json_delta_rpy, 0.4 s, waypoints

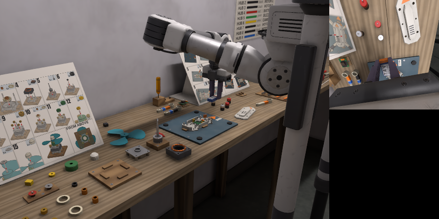R 604 -232 84, 0 0 -100, -100 -8 0, 23. Base. Camera -121 801 504, 66 -66 -36, -71 -70 0

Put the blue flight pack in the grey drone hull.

{"arm": {"position": {"x": -25.2, "y": 142.8, "z": -4.9}, "rotation": {"roll": 0.2, "pitch": 0.1, "yaw": -3.8}, "grip": 0.16}, "base": {"forward": -0.1, "left": 0.0, "turn_left": 0.0}}
